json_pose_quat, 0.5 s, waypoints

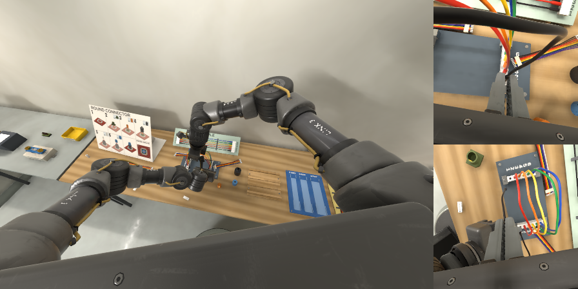R 514 45 205, 8 20 -98, 95 -32 1, 2. L 502 -16 73, 59 -26 -76, -41 -91 0, 5. Base. Camera 124 -12 830, 59 -8 -80, -14 -99 0
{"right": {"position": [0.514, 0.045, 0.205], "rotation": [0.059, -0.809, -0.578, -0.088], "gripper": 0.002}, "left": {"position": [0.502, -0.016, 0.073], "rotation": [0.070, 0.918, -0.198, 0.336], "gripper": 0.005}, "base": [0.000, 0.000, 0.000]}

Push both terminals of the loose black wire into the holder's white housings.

{"right": {"position": [0.512, 0.045, 0.201], "rotation": [0.061, -0.812, -0.574, -0.090], "gripper": 0.000}, "left": {"position": [0.502, -0.018, 0.073], "rotation": [0.068, 0.918, -0.197, 0.336], "gripper": 0.000}}
